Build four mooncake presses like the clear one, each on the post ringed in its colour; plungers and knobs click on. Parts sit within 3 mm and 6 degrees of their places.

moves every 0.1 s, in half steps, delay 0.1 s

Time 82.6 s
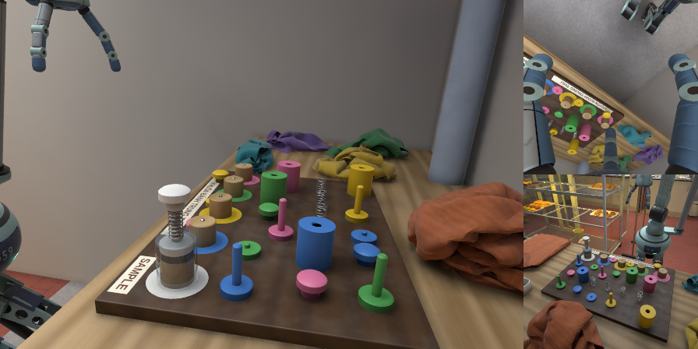C518 R412504413500600499498501600142t500418647i571541647m429541647e335453449

hold
B503499500
B511496500
B522491500
B533487500
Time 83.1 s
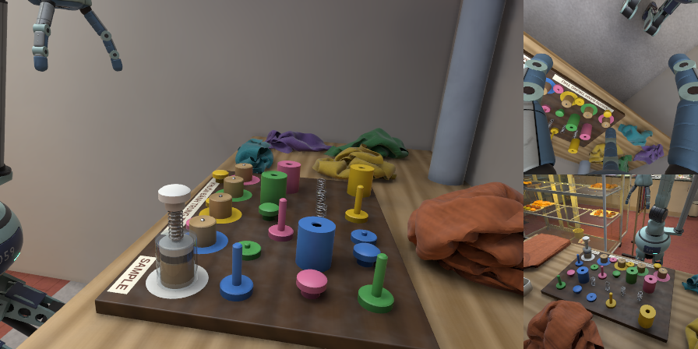C518 R414504412500600499498501600142t500418647i571541647m429541647e337453449

B542484500
B550481500
B556479500
B559477500
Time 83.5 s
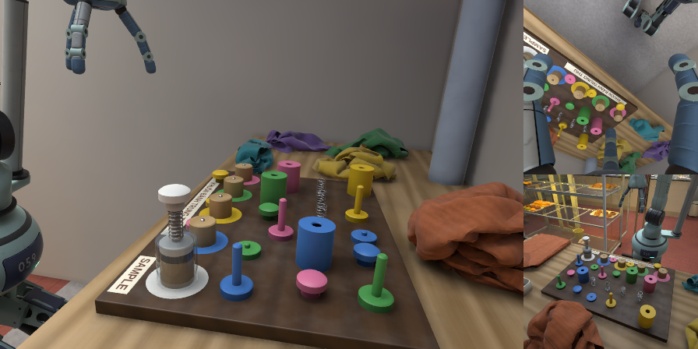C518 R434504405500600499498501600142t500418647i571541647m429541647e354453443

B561476500
B561477500
B558478500
B553480500
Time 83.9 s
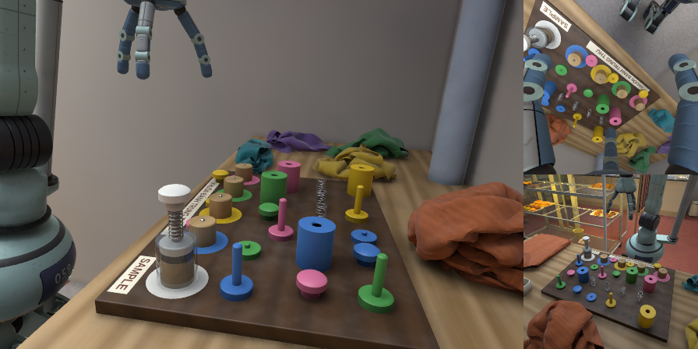C518 R462504395500600500498500600142t500418647i571541647m429541647e381453433

B547482500
B539485500
B529488500
B519492500
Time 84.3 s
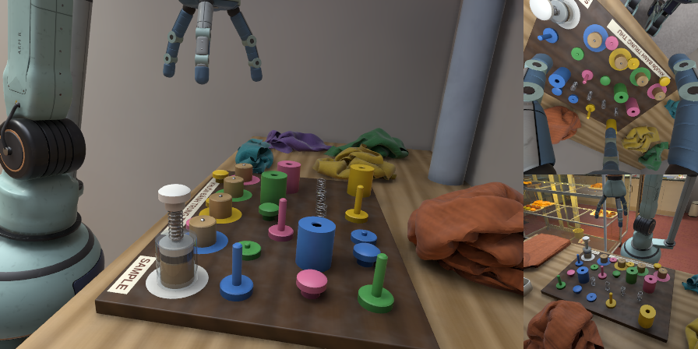C518 R481505388500600500498500600142t500418647i571541647m429541647e402453426

B508497500
hold
hold
hold
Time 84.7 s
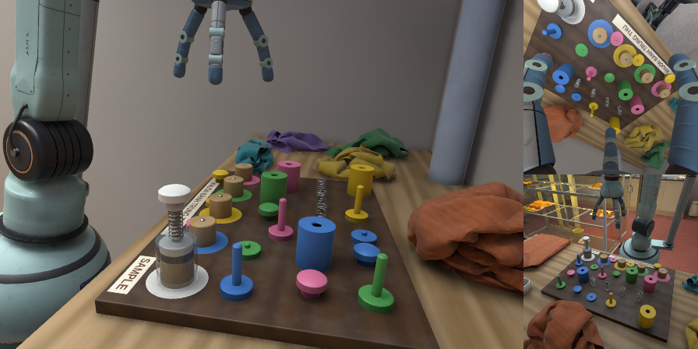C518 R484504387500600499498501600142t500418647i571541647m429541647e407453424

hold
hold
hold
R497500513500510500500t500504500i496498500m504498500
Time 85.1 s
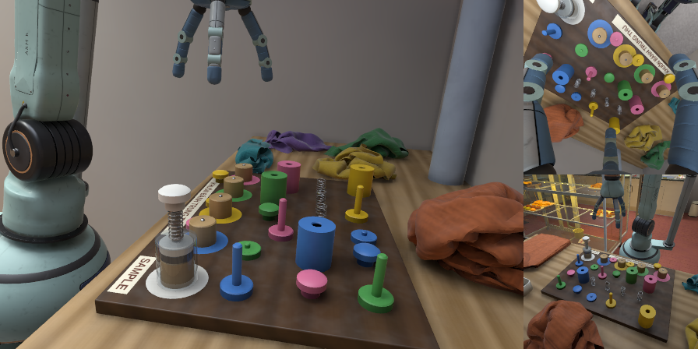C518 R484504387500600499498501600142t500418647i571541647m429541647e407453424

R495500525500520500500t500512500i490494500m510494500
R493500531500524500500i490494500m510494500
R493504531500526500500t500510499i491495499m509495499
R495506532500526500500t500506500i491495500m509495500
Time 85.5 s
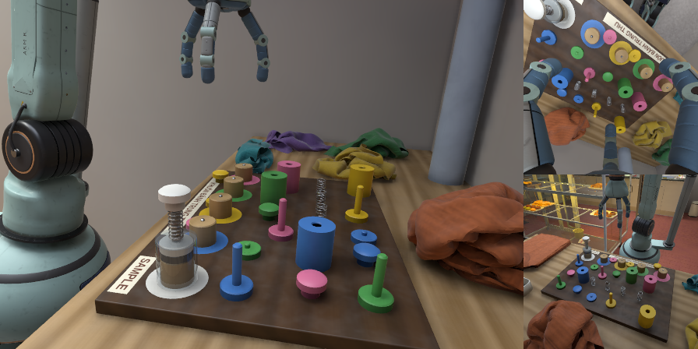C518 R483504392500600499512501599124t500430647i561535647m439535647e404453425

R495508532502524501500t500505500i490495500m510495500
R494512529502524501500t500505500i490494500m510494500
R496516527500522500500t500507500i490494500m510494500
R494520526500520500500t500508500i490494500m510494500
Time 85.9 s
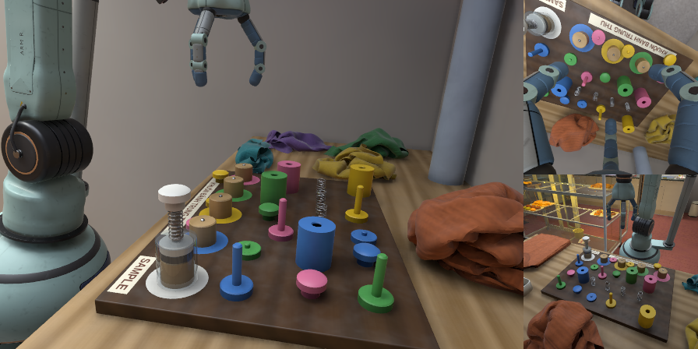C518 R482507399500600499531501595102t500437647i549529647m451529647e401453425

R494522523501518498500t500508500i490494500m510494500
R496524520501516498500t500508500i490494500m510494500
R498526519502516501500t500508500i490494500m510494500
R496528517502514501500t500509500i490494500m510494500
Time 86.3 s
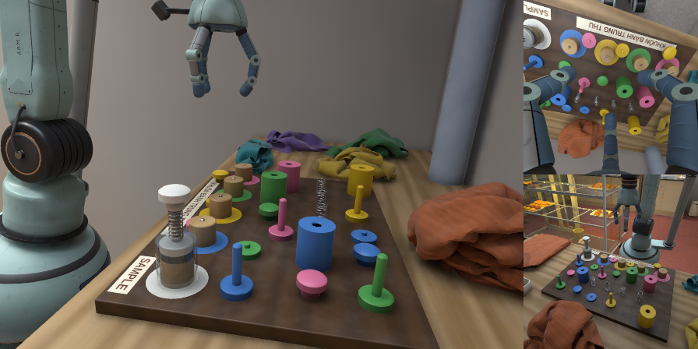C518 R481512404500600500543500590077t500447647i537522647m463522647e397452425

R496528515500512500500t500511500i495497500m505497500
R497528513500510500500t500512500i495497500m505497500
R498530512500510500500t500512500
R498532512500508500500t500504499i491495498m509495498
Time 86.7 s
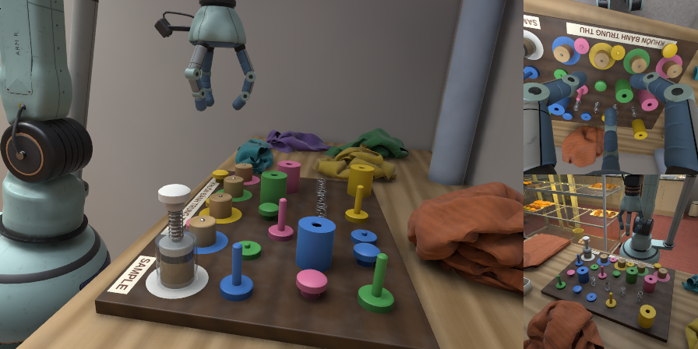C518 R480518407500600500551500586056t500461647i530517647m470517647e396452424

R497530510500508500500t500517495i477487490m523487490
R498530509500508500500t500503500i501501500m499501500
R499532507500506500500t500500501
R499532507501506498500
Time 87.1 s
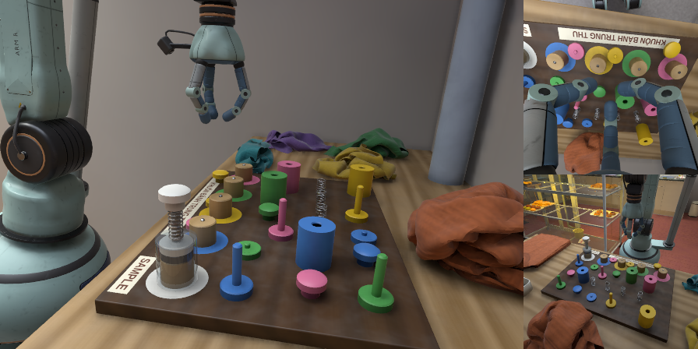C518 R480525409500600500556501583033t500471645i519511644m481511644e395452423

R498532506
R498532506500504500500
R499532504500504500500
R499534504500504500500
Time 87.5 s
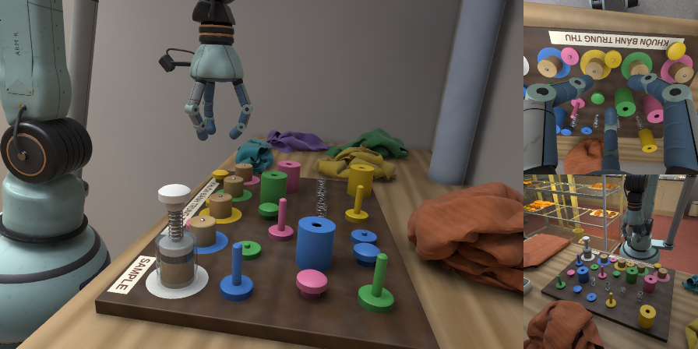C518 R480532410500600500559500581049t500467646i528516646m472516647e396452423

R499540504500504500500
R499542504500504500500
R499544504
R499546504500502500500
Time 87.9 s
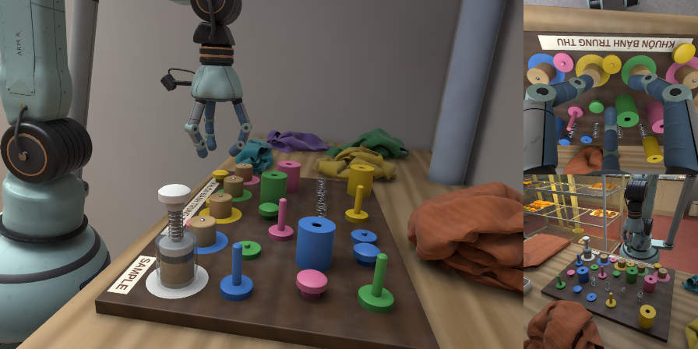C518 R479541411500600500561500579049t500467646i528516647m472516647e398452422

R499548502
R499548502500502500500
R499548502
R500542500
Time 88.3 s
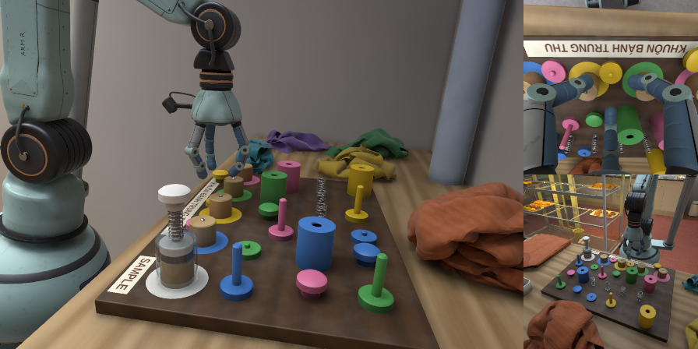C518 R479551412500600500562500578049t500467646i528516647m472516647e401453422

R500532500
R500516500
R500506500
hold
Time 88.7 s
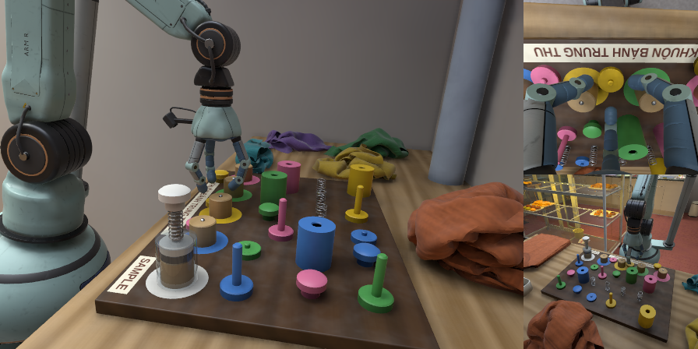C518 R479557412500600500562500578049t500467646i528516647m472516647e404453421

hold
R500504500
R502510501
R503520500
